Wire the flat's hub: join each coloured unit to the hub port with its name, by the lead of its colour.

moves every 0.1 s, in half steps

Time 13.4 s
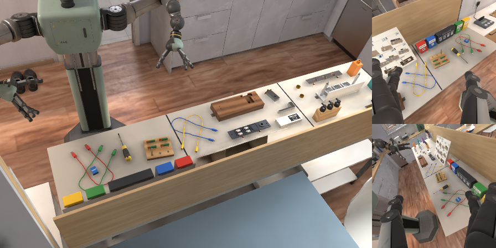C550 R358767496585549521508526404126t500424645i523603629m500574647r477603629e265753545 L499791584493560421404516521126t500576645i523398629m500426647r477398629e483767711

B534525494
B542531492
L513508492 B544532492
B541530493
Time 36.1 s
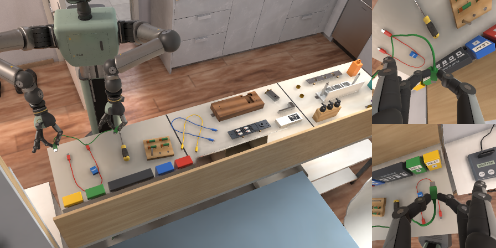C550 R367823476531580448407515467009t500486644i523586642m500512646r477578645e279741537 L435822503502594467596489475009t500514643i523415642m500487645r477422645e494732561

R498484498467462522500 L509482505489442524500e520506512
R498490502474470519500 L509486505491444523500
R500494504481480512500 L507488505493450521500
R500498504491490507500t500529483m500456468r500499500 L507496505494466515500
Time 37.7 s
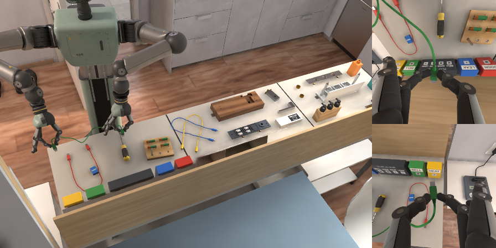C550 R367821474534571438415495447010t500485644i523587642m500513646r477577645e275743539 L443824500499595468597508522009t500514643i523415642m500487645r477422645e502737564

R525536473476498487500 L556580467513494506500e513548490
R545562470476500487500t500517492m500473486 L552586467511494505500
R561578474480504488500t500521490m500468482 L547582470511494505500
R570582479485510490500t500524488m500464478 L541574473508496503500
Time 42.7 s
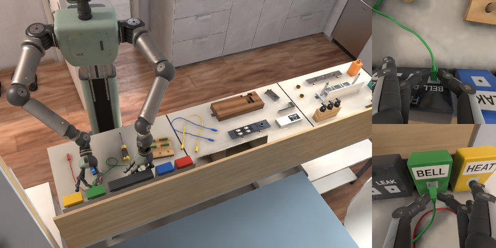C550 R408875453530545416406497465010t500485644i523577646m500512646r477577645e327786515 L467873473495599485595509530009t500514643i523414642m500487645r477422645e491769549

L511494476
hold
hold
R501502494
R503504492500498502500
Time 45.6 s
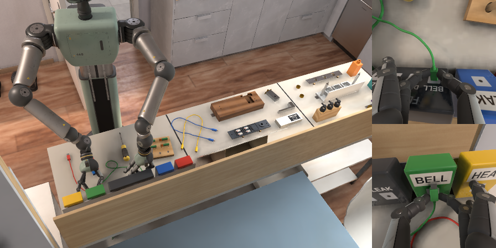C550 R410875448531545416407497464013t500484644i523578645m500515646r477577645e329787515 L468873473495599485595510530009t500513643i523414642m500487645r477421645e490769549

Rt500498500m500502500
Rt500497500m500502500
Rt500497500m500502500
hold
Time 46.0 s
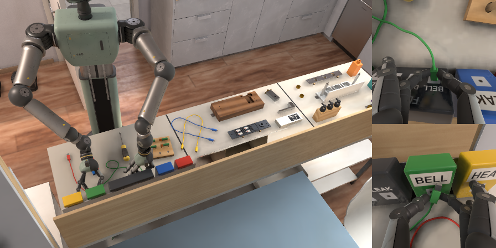C550 R410875448531546416407497464018t500481644i523578645m500517646r477577645e329787515 L468873473495599485595510530009t500513643i523414642m500487645r477421645e490769549

R500502500
R495502511t500501500
R489502522t500501500m500499500
R487502524
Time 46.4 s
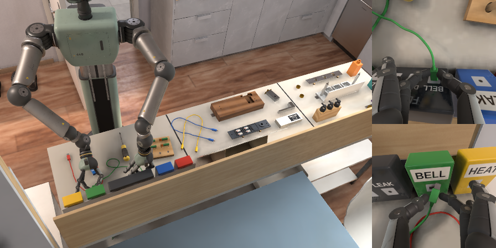C550 R409876451531546416407497464019t500481644i523578645m500518646r477577645e328786515 L468873473495599485595510530009t500513643i523414642m500487645r477421645e490769549

R491502521
R494502515
R497502506
hold
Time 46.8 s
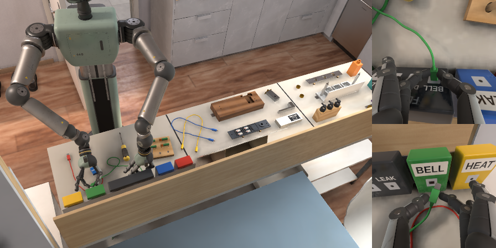C550 R407876454531546416407497464019t500481644i523578645m500517646r477577645e326786514 L468873473495599485595510530009t500513643i523414642m500487645r477421645e490769549

hold
Rt500499501i500525484m500498500r500525484
Rt500502501m500495500
hold
Rt500499501m500499500
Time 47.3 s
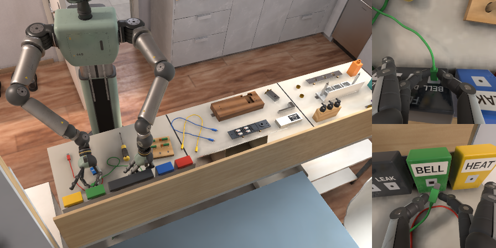C550 R407876454531546416407497464017t500481645i523600631m500516647r477600631e326786514 L468873473495599485595510530009t500513643i523414642m500487645r477421645e490769549

Rt500511495i500501499m500480491r500501499
Rt500524488i500497503m500463477r500497503
Rt500533480i500493506m500455466r500493506
Rt500531482m500458468
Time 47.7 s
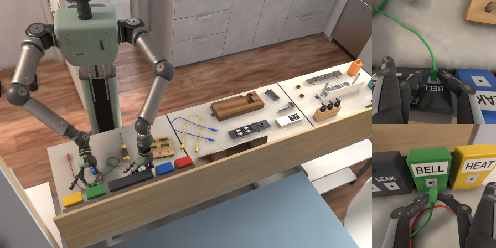C550 R407876454531546416407497464010t500484643i523600631m500512645r477600631e326786514 L468873473495599485595510530009t500513643i523414642m500487645r477421645e490769549

Rt500531482i500492506m500456467r500492506
Rt500530483i500494505r500494505
Ri500495504
hold
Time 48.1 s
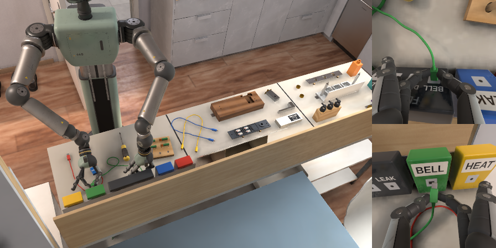C550 R407876454531546416407497464009t500486642i523591639m500512646r477591639e326786514 L468873473495599485595510530009t500513643i523413642m500487645r477421645e490769549

Rt500529484m500455466r500498501
R502502498
R501504496
Ri500499501
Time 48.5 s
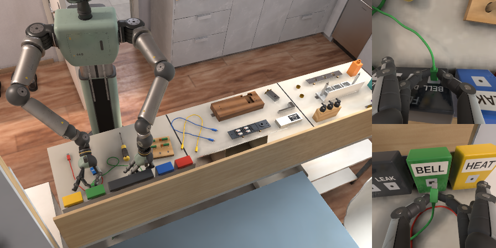C550 R407876454531546416407497464009t500486642i523589640m500512646r477585643e327786515 L468873473495599485595510530009t500513643i523413642m500487645r477421645e490769549

hold
R502502500
hold
Rt500520491m500467481r500503498
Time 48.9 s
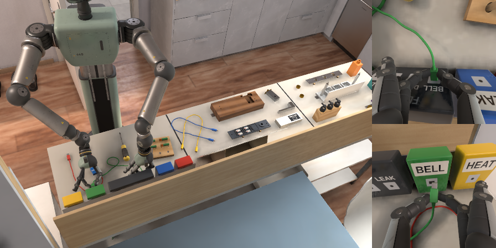C550 R407876454531546416407497464009t500486642i523587641m500512646r477584643e327786515 L468873473495599485595510530009t500513643i523413641m500487645r477421645e490769549

R498500502t500505498m500491497r500501500
R497498506t500499500m500499500
R495498511m500500499
R497500510t500499500m500500499
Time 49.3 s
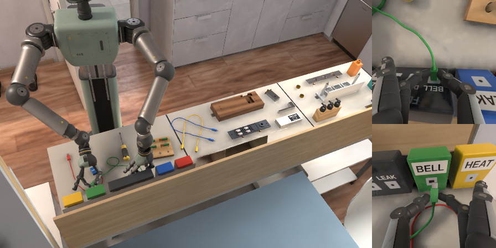C550 R407876456530546416407497464013t500484643i523587641m500515647r477585643e326785514 L468873473495599485595510530009t500513643i523413641m500487645r477421645e490769549

Rm500500499r500499501
R500502500t500498500i500504497m500502499r500503498
Rt500504499i500515488m500488495r500516488
Rt500517493i500512491m500469484r500514490
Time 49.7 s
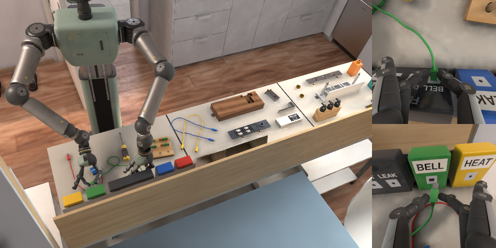C550 R406876457531546416407497464015t500482643i523589640m500515645r477587641e326785514 L468873473495599485595510530009t500513643i523413641m500487645r477421645e490769549

Rt500529485i500507495m500456471r500509494
Rt500531483i500499501m500458469r500499500
Rt500531482i500495503r500495504
Ri500495504m500458469r500494504
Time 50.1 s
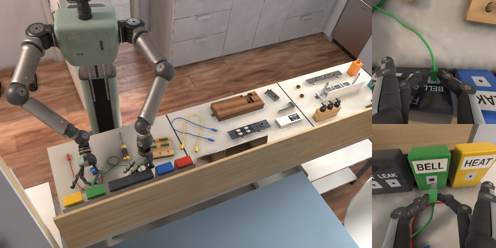C550 R406876457531546416407497464009t500484643i523595636m500511644r477594636e326785514 L468873473495599485595510530009t500513643i523413641m500487645r477421645e490769549

Ri500496503r500493504
Rt500529483i500494504r500496502
Ri500497502
R501500494
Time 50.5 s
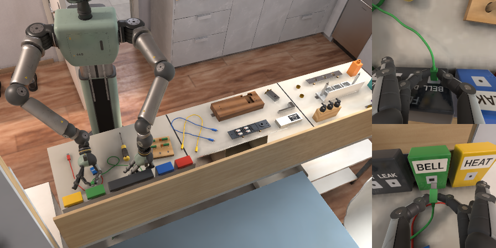C550 R406876457531546416407497464009t500485643i523588641m500512645r477584643e326785514 L468873473495599485595510530009t500513643i523413641m500487645r477421645e490769549

R506496483500502500500i500499500e500508502
R511494476e504508501
R508496481i500498501e502508502
R506498487i500496502e502504502
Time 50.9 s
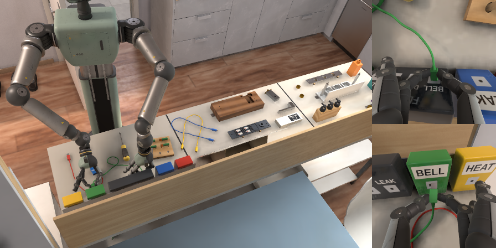C550 R408875453530545416406497465009t500485643i523586641m500512645r477584643e326787515 L468873473495599485595509530009t500513643i523413641m500487645r477421645e490769549

R503502492
R505502493
R503500492i500496502
R503498492
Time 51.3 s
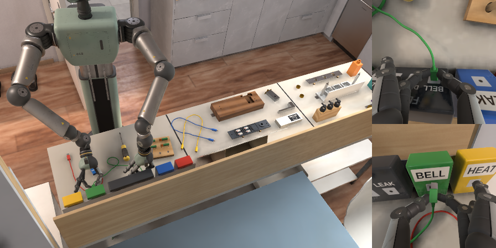C550 R409875451530546416406497465009t500485643i523582643m500512645r477584643e327787515 L468873473495599485595510530009t500513643i523413641m500487645r477421645e490769549

R505498491
R505500491
hold
hold
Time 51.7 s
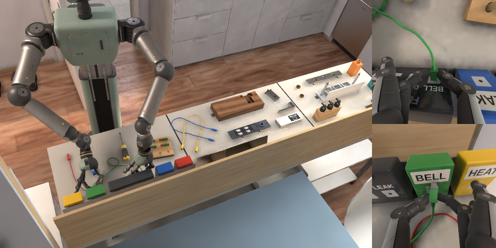C550 R409875450530546416406497465009t500485643i523580644m500512645r477584643e327787515 L468873473495599485595510530009t500513643i523413641m500487645r477421645e490769549

hold
L506494485
L501496494t500476487i500499499m500537477
L500496500t500491497m500514495
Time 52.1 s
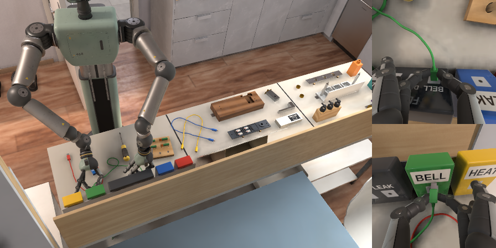C550 R409875450530546416406497465009t500485642i523580644m500512645r477584643e327787515 L467873473495599484595509530009t500514643i523413641m500487645r477422645e491769549

L498498502t500501500i500499500m500500501
L498498502
Lm500500499
Lt500500499m500500499
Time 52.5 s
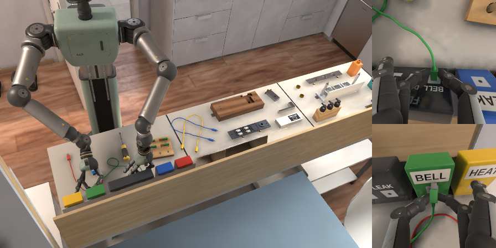C550 R409875450530546416406497465009t500485642i523580644m500512645r477584643e327787515 L467873474496598483595510531013t500516644i523413641m500485647r477422645e492768550

Lt500502500i500501501m500498499
Lt500504499i500499500m500496499
R498496502 L499496504t500504500i500501501
R494494513 L499482508t500502500i500501500m500498500
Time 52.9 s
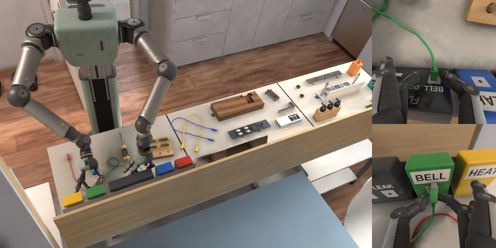C550 R409875450530546416406497465009t500485642i523580644m500512645r477584643e327787515 L467873474495598483595510531020t500519643i523413642m500482645r477422645e493768550

R489492526502502504500 L498464514i500499499r500498499
R485492538503506510500 L496438529t500501501i500491494m500499501r500487493
R482488547500510518500 L496420545t500502501i500488492m500498501r500483489e534448528
R483490544497516525500 L497416555494500497500t500502501i500490493r500484489e541442539
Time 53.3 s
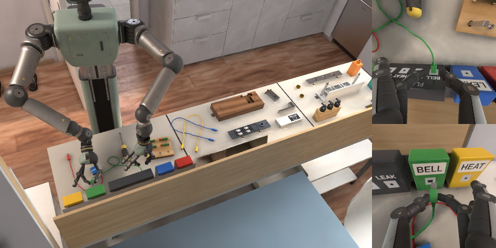C550 R406873458520549415405488470009t500485642i523580644m500512645r477584643e324787515 L467858481496598482595509530023t500521644i523405636m500480646r477409638e499760555

R488492532495518527500 L496422561487500494500t500502501i500494495r500488491
R489496522501516524500e512552513 L496430561481500492500i500495495r500491493
R488496514508512519500e506548515 L495438559477500491500
R487498508520506512500 L495448557476500489500
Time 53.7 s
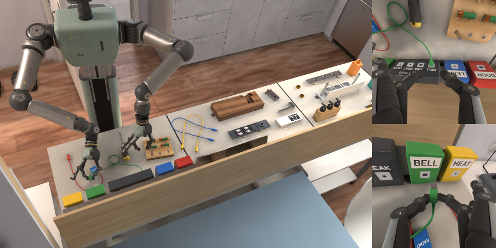C550 R403873463503554416406473479009t500485642i523580644m500512645r477584643e325797518 L467844493502594467595508529025t500522645i523403634m500480646r477399630e511750568

R482502504531500502500 L495458553476500487500i500498498
R480504500542494495500i500498500 L492464549474500487500r500499499
R480506499549490492500 L492470545474500487500
R480514499551490490500 L495480543476500487500i500496497
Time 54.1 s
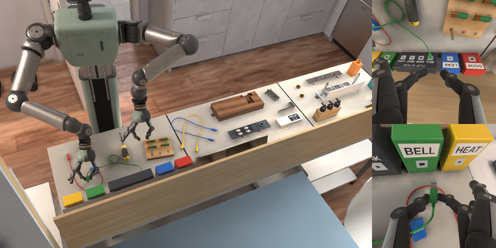C550 R400875463510578438406486468009t500485642i523578645m500512645r477584643e318804521 L466836503511585449596505528025t500522645i523405635m500480646r477398629e516748576

R482520498549492490500 L499488538478500489500
R490520499533494494500 L497496523487500494500i500495496
R496516500518498498500 L497502510i500496496
Li500496496
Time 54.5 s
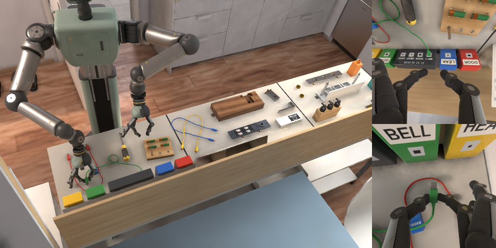C550 R398880463515589457407497463009t500485642i523578645m500512645r477584643e317803521 L466836507514580442596503528025t500522645i523401632m500480646r477398629e517748577

hold
Li500497498
hold
Li500496496
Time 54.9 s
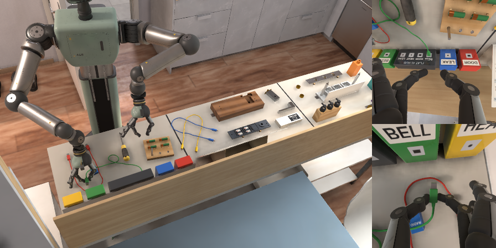C550 R398880463514589456407497463009t500485642i523578645m500512645r477584643e318803521 L466836507514580442596503528025t500522645i523399631m500480646r477398629e517748577

Li500498498
R498498502
R497496504
hold
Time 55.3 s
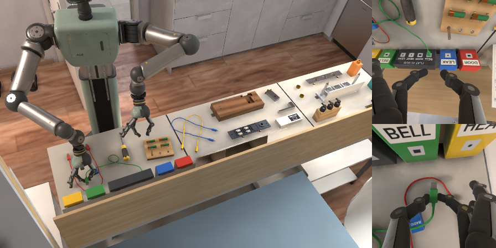C550 R398879463514589456407497463009t500485642i523578645m500512645r477584643e317803521 L466836507514580442596503528025t500522645i523398629m500480646r477398629e517748577

hold
hold
R498500502t500524487i500499501m500462475r500504497
R498506502500498502500t500519491m500469482
R498508502t500515494m500475487
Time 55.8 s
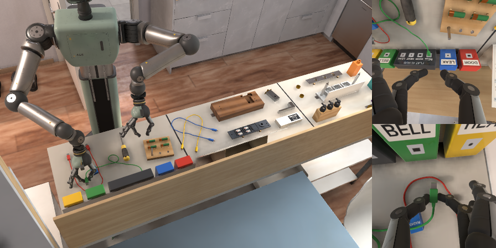C550 R397881463514589457407496462009t500485642i523577645m500512645r477583644e317803521 L466836507514580442596503528025t500522645i523398629m500480646r477398629e517748577

R500508502t500513495m500477489
R500508502t500512496m500479490
R498508502t500511496m500480491
R499508504t500511496m500482492
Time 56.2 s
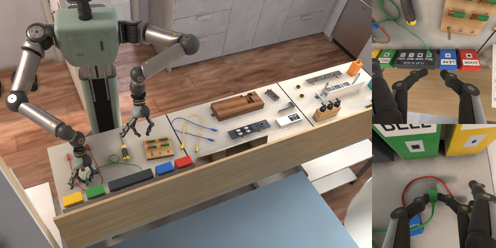C550 R398883463514589457408496462011t500484643i523577645m500512646r477583644e318804521 L466836507514580442596503528025t500522645i523398629m500480646r477398629e517748577

R498510502
R498510502m500483492
R498508502t500510496
R498508502m500484493
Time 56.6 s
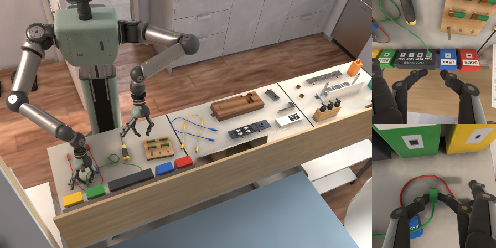C550 R398885463514589457408496462011t500484643i523577645m500512646r477583644e318805522 L466836507514580442596503528025t500522645i523398629m500480646r477398629e517748577

R498508502i500501500
R498506502
R498498502t500509497r500505497
hold
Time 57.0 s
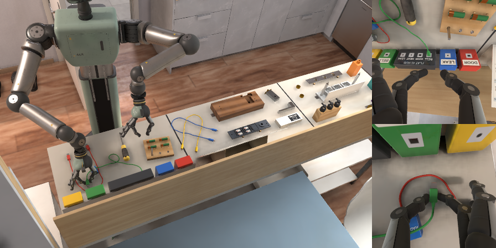C550 R398885464514589456408496462011t500484643i523578645m500512646r477585643e318805522 L466836507514580442596503528025t500522645i523398629m500480646r477398629e517748577

hold
hold
hold
hold
Rt500507497m500488495
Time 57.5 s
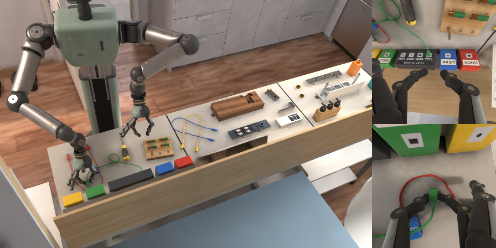C550 R398885464514589456408496462011t500484643i523578645m500512646r477588641e318805522 L466836507514580442596503528025t500522645i523398629m500480646r477398629e517748577

Rt500503499m500496498
Rt500499500m500501500r500499500
Rr500499500
Rt500499500r500501500
